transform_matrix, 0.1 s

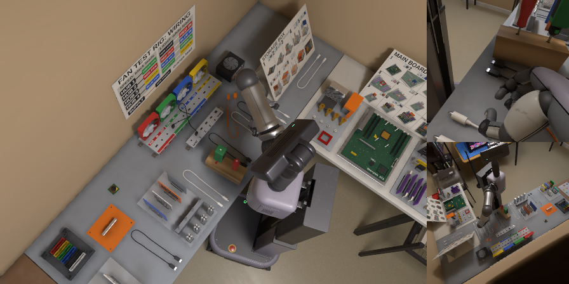R 125 -347 873, -54 20 -81, 44 90 -7, 8, tips 15 25 90, 15 54 92, 5 37 62, -8 34 55. Base. Camera 221 376 2443, 7 -36 -93, -95 -30 5
matrix: -0.717 0.435 -0.544 0.125 0.391 0.898 0.202 -0.347 0.577 -0.068 -0.814 0.873; gripper: 0.008; thumb: 0.015 0.025 0.090; index: 0.015 0.054 0.092; middle: 0.005 0.037 0.062; ring: -0.008 0.034 0.055
base: 0.000 0.000 0.000

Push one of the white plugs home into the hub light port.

matrix: -0.696 0.425 -0.579 0.113 0.375 0.903 0.211 -0.345 0.612 -0.070 -0.788 0.854; thumb: 0.015 0.025 0.091; middle: 0.005 0.037 0.061; ring: -0.008 0.033 0.054
